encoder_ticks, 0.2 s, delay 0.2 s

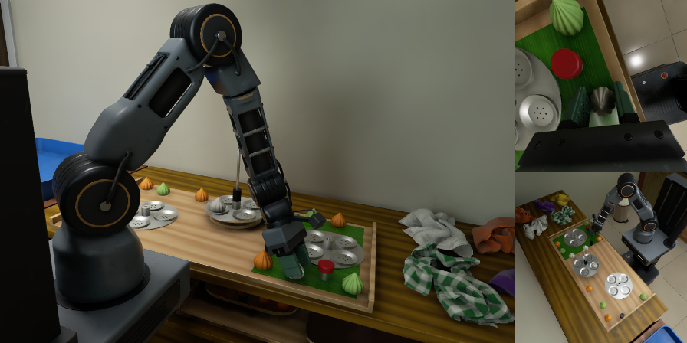R joints 35 31 128 -73 29 -46, 324 -293 41, -11 -49 -87, -98 21 0, 37. Torso joints 508. Base. Camera -344 -404 466, 91 30 -30, 33 -94 7
2449,2396,3502,1214,2374,1530,37,508,0,0,2048

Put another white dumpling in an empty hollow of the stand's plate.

2449,2371,3506,1248,2380,1491,36,508,0,0,2048
